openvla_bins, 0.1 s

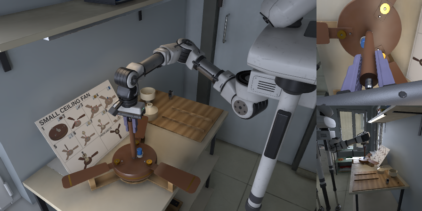R -106 91 948, 2 84 55, -94 -16 29, 20. Base. Camera 1624, -2 -84 -55

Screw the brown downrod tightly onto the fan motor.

128 128 128 129 166 152 1 128 128 128
